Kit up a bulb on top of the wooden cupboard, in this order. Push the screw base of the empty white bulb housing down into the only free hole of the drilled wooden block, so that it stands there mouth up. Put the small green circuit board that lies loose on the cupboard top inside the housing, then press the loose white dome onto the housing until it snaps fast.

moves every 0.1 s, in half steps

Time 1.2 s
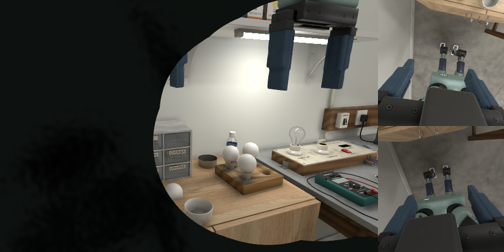C514 R542506331500600500594500535094e595481291 L483505318500600500594500535094e490482253

hold
R500494500 L500494500
R499480502e499480502 L499480502e498480499
R499460502e503460503 L499460502e496458499
R499442504e503440503 L499440504e494440498
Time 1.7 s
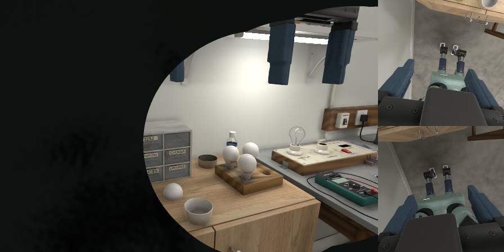C514 R542503331500600500594500535094e595479291 L483502318500600500594500535094e490480253

R499430504e502432505 L499430504e496432500
R499430504502500501500e504430506 L499430504500500500500e494428500
R500434500e510428506 L500434500e491426495
R500446500500500500500e518426505 L500446500e486424486
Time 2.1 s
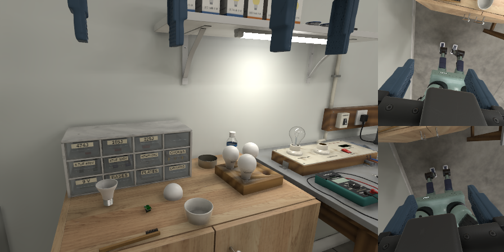C514 R542493331500600501594500535094e596468292 L483492319500600500594500535094e489469253

R501464498e520430503 L501464498e484428479
R501482498 L501482498
hold
hold
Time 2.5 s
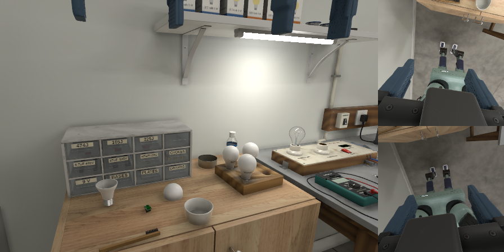C514 R542488332500600500594500535094e599459292 L483487319500600500594500535094e487460250

hold
hold
hold
hold
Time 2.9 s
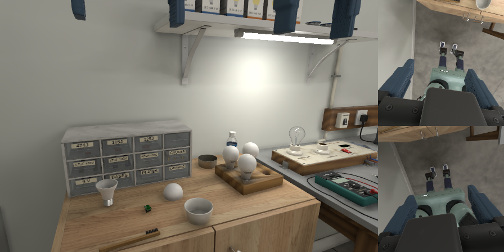C514 R542488331500600500594500535094e599459292 L483487318500600500594500535094e487460250

R480520514504498501486 L500500500
R458542525509496504500
R433568541517492506500
R418584552522488509500
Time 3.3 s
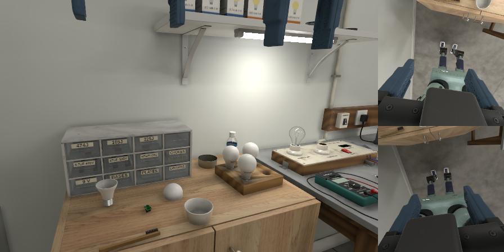C514 R537493334498600504593500537080e597459293 L483487318500600500594500535094e487460250

R409594559525486512500
R406598560528484515500
R404598562532484517500
R401596563534484517500
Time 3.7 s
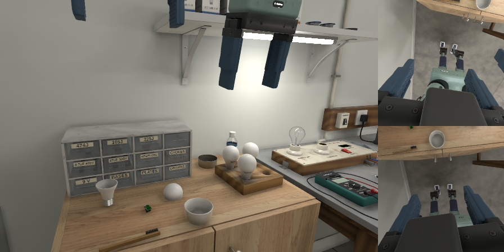C514 R524506342492598516590500543080e592461296 L483487318500600500594500535094e487460250

R398594564535482520500
R397592563534482522500
R397590563536480524500
R395588562536480524500
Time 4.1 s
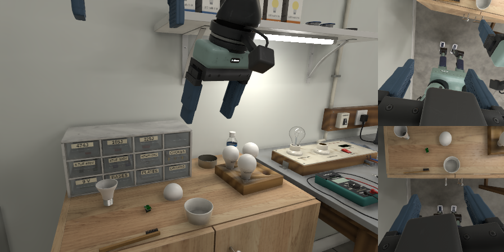C514 R507523354479591535585500552080e586463300 L483487318500600500594500535094e487460250

R393586562535480526500
R392586564535480526500
R390584563534480528500
R390582563534480528500
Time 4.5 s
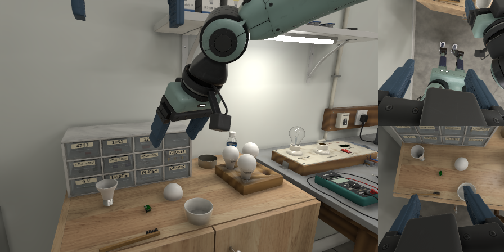C514 R490537364463580548580500560080e576468305 L483487318500600500594500535094e487460250

R388578562532480527500
R391574561530480527500
R403564551526484523500e390552490
R420552540519486518500e412550494
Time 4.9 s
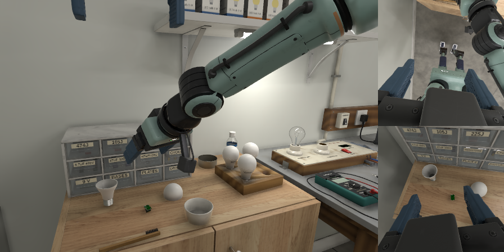C514 R473549375448565556574500568080e560476307 L483487318500600500594500535094e487460250

R435544531514488514500e444552517
R438542532512490513500e471562547
R426548542515490516500e482590575
R411556554516488519500
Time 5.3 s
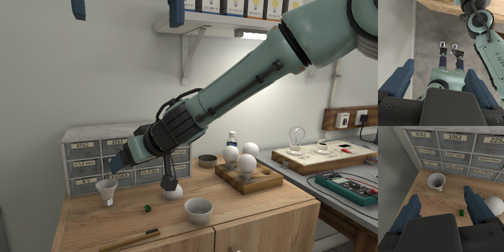C514 R463556380440556557569500572080e552485312 L483487318500600500594500535094e487460250

R407562559516490519500
R414562557513492516500
R433556547508496512500
R452546537
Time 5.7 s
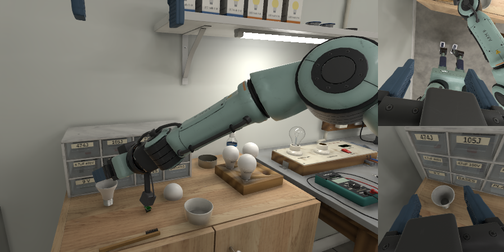C514 R449566388433547558565500576080e546505321 L483487318500600500594500535094e487460250

R470528523
hold
hold
hold
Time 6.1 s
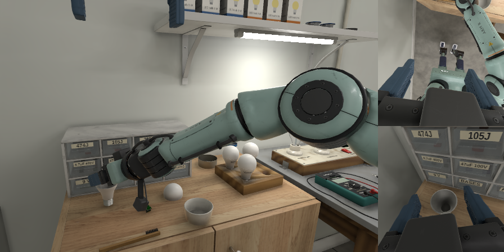C514 R445570391433546558565500576080e543512321 L483487318500600500594500535094e487460250

hold
hold
R503514503497500497500
R500520504494502493500
R497522507495500492500
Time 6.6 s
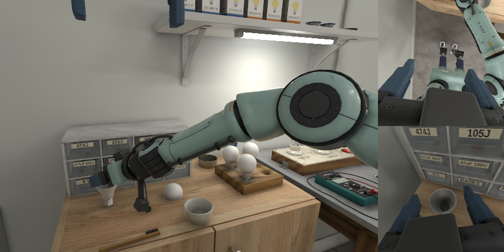C514 R446572392433547558565500576080e542512320 L483487318500600500594500535094e487460250

R497528507492502493500
R498524510492502493500
R491510507494500493500e434540432
R483504506497498492500e446556445
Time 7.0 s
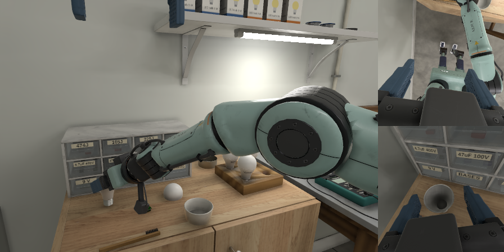C514 R446576393436553556566501575080e532517311 L483487318500600500594500535094e487460250

R479510505497498492500
R483522504497500492500
R490524503498500495500
R495516502
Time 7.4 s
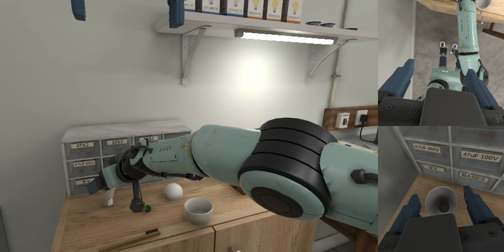C514 R443578394437556554565500576080e527526308 L483487318500600500594500535094e487460250

hold
hold
R500502500500500500494
hold
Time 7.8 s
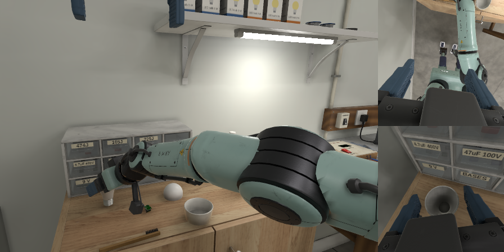C514 R442579394438557554565500576076e527528308 L483487318500600500594500535094e487460250

R502500501500500500494
hold
R500500500500500500494
R500500500
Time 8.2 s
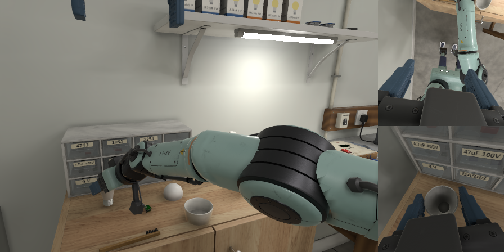C514 R443579394438557554565500576064e527528308 L483487318500600500594500535094e487460250

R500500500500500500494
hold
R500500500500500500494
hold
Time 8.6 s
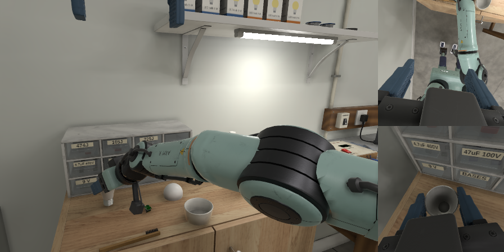C514 R443579394438557554565500576057e527528308 L483487318500600500594500535094e487460250

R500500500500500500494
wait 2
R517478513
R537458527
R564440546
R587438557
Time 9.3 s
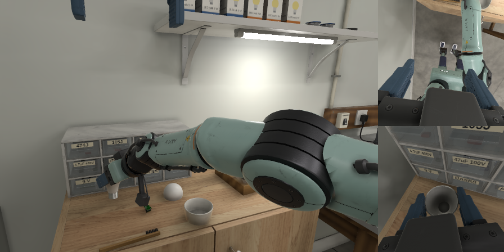C514 R446576396438556554565500576057e529522309 L483487318500600500594500535094e487460250

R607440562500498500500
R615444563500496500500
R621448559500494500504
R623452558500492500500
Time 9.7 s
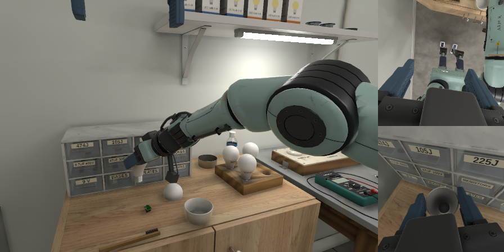C514 R464565407437556553564500576058e539508315 L483487318500600500594500535094e487460250

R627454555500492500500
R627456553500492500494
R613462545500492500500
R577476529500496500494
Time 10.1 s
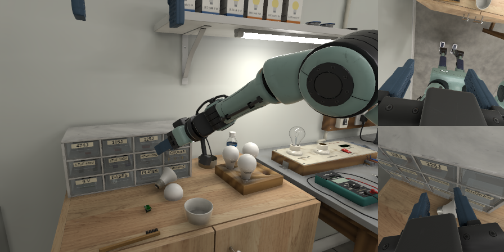C514 R482559415435556551561500579046e551499321 L483487318500600500594500535094e487460250

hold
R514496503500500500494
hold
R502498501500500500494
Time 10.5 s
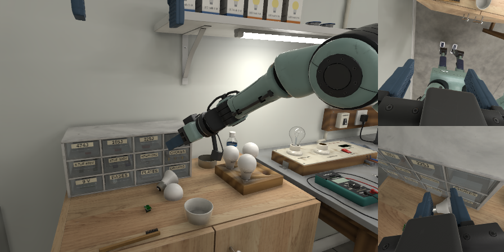C514 R489557417434556550560500580034e553498322 L483487318500600500594500535094e487460250

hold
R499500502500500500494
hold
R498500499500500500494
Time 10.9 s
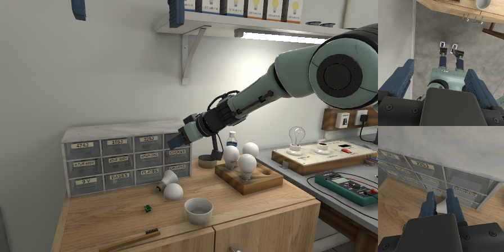C514 R489557417434556550560500580022e553498322 L483487318500600500594500535094e487460250

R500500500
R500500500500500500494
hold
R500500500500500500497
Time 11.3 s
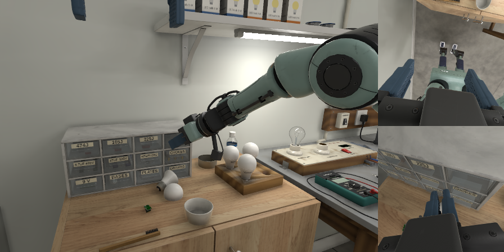C514 R489557417434556550560500580009e553498322 L483487318500600500594500535094e487460250

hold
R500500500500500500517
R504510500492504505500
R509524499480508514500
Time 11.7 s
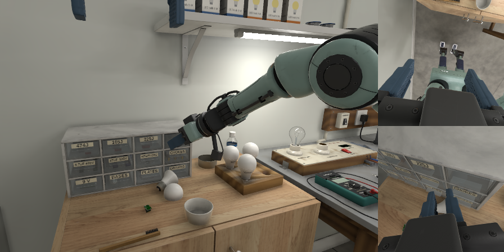C514 R489557417434556550560500580020e553498323 L483487318500600500594500535094e487460250

R513534501468512522500
R514538503462514526500
R513536505461514530500
R509534505461514530500
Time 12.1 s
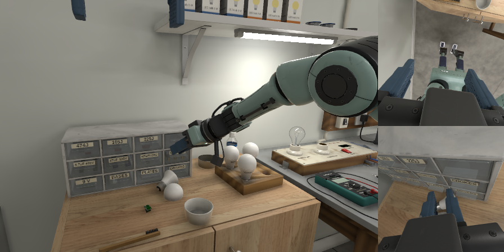C514 R491562417431556545564520574020e556502326 L483487318500600500594500535094e487460250

R506530507462514533500
R506530507462514533500
R505530508464514533500
R505530508464516533500
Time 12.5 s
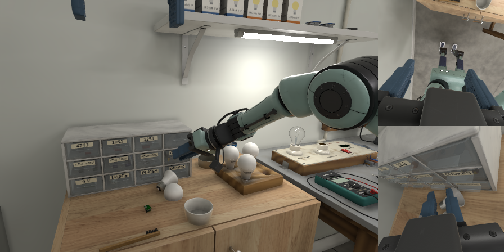C514 R492567419424552539563549560020e559507331 L483487318500600500594500535094e487460250

R501530509465516536500
R498534510465514536500
R496536511471512532500
R494540510478510524500
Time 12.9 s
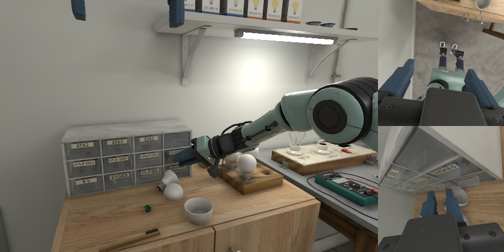C514 R492573420418544536556570544020e562515335 L483487318500600500594500535094e487460250

R493532508487506517500
hold
hold
R499502502
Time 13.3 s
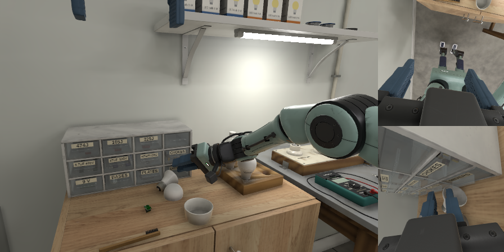C514 R491576421416540536552576539020e562520336 L483487318500600500594500535094e487460250

hold
R500502500
R500502500500500500497
R490508503
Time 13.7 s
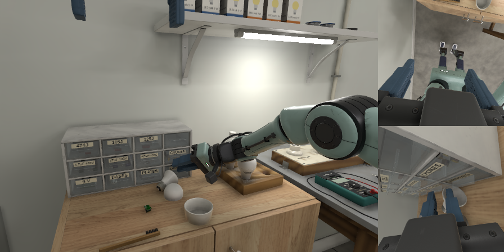C514 R491577421415539536552576539017e563521336 L483487318500600500594500535094e487460250

R480518507
R470524510
R469524514
R472520513
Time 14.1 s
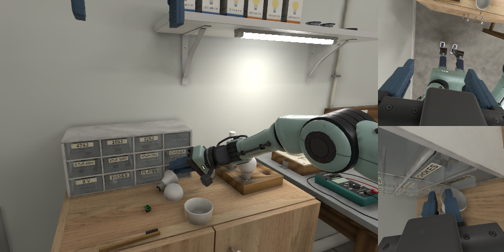C514 R487580423415539536552576539017e561528337 L483487318500600500594500535094e487460250

R477514509
R483508504
R490504503
hold
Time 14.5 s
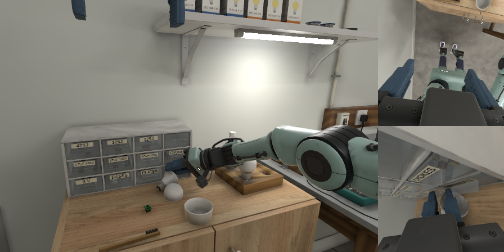C514 R485581424416540536552576539017e560534337 L484487318500600500594500535094e487460250

hold
hold
R496502500500500500494
hold
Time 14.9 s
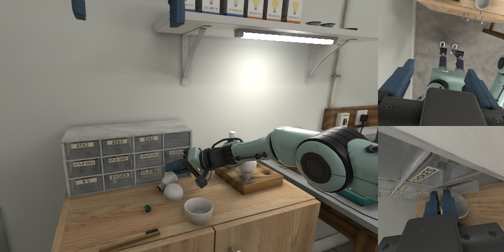C514 R485581424416540536552576539011e560535337 L483487318500600500594500535094e487460250

R496502500502498501497
hold
R502500501500500500497
hold
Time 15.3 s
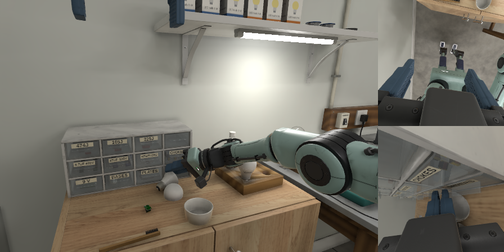C514 R484581424415539536552576539005e560536337 L483487318500600500594500535094e487460250

hold
R500500500500500500504
hold
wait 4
R500492494
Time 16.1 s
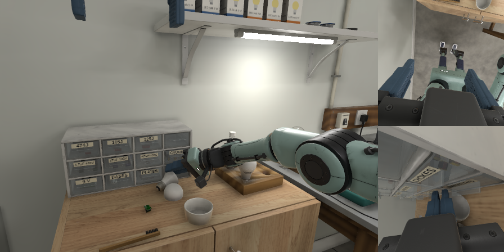C514 R484581424415539536552576539005e560535337 L483487318500600500594500535094e487460250

R501482487
R503464480
R508450473
R518438469
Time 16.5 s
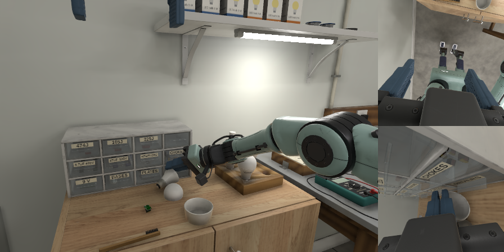C514 R485577422415539536552576539005e560526336 L483487318500600500594500535094e487460250

R529434468
R535438471
R533450474
R525468484
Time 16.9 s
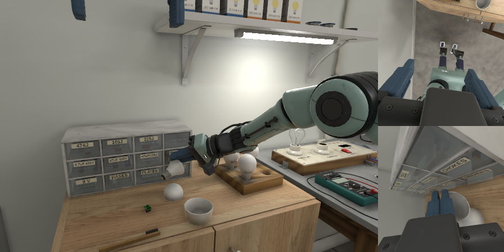C514 R490567417415539536552576539005e562510333 L483487318500600500594500535094e487460250

hold
R505494498
hold
hold
R521476502506498496500
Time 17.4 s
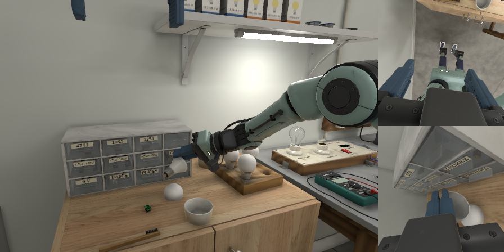C514 R491565416415539536552576539005e563507333 L483487318500600500594500535094e487460250

R543454506512496490500
R566434512522492481500
R576432519529488475500
R582438527535488471500
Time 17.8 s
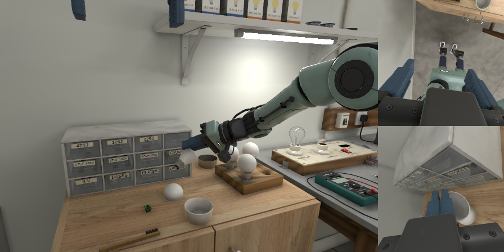C514 R498559417417542537555570546005e567500331 L483487318500600500594500535094e487460250

R580448531537486469500
R579456534538486467500
R579462534540486468500
R580468533541486471500
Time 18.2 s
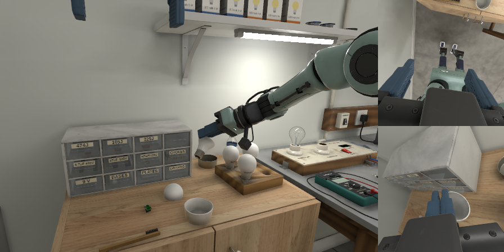C514 R512549422422549540562545564005e571495330 L483487318500600500594500535094e487460250

R580472531543486472500
R581478529542488473500
R582482527542488473500
R584488521542488473500
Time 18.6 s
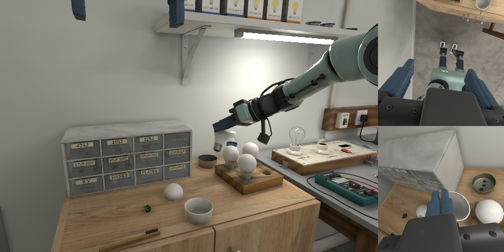C514 R523546426426550546562523575005e575492329 L483487318500600500594500535094e487460250

R583490517543486476500
R587496514543486476500
R589502508545486477500
R592510501545486479500
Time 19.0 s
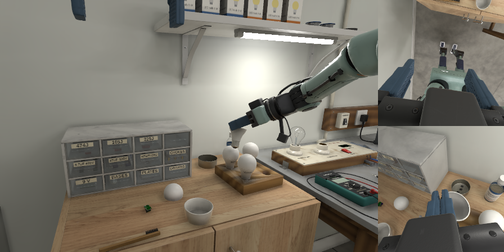C514 R538545429430548553556492582005e582488329 L483487318500600500594500535094e487460250

R595520493546486479500
R597534486546486481500
R598552478546486481500e545502506
R587572473533490487500
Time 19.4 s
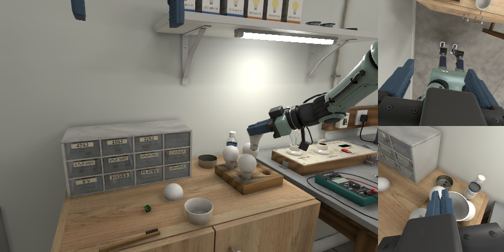C514 R552548428430542558549469581005e590487328 L483487318500600500594500535094e487460250

R571586471521494491500
R547584477
R527570485
R514546492
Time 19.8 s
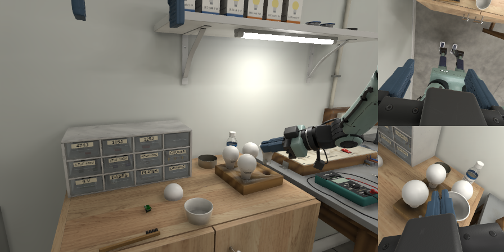C514 R562561424430539560545457579005e593491331 L483487318500600500594500535094e487460250

hold
hold
hold
hold
R497508501498500499500
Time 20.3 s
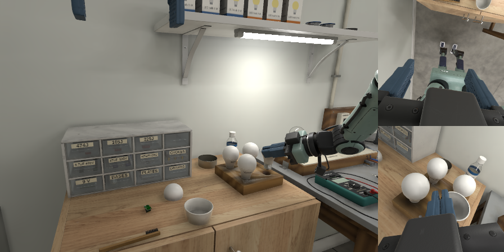C514 R564565423431539560544457579005e594492332 L483487318500600500594500535094e487460250

R497514503496502499500
R497522503
R499524502
R500526500
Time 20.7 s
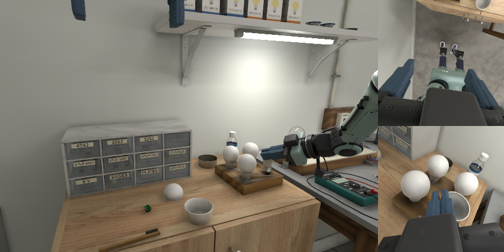C514 R563567423431540560545458579005e593494333 L483487318500600500594500535094e487460250

R500526500
R500528500
R500528500
R500526500
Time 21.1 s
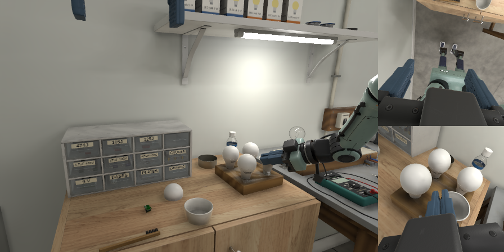C514 R563572423431540560545458579005e593496335 L483487318500600500594500535094e487460250

R500522500
hold
R500508500
hold
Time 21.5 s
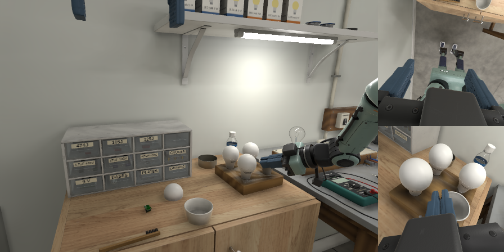C514 R563574423431540561545458579005e593498336 L483487318500600500594500535094e487460250

hold
R500502500
R500502500500500500514
hold
hold
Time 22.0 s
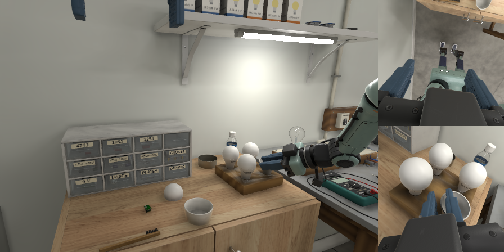C514 R563575423431540561545458579019e593498336 L483487318500600500594500535094e487460250

R500498500
R500496500
R502488494
R504476489
R506460483
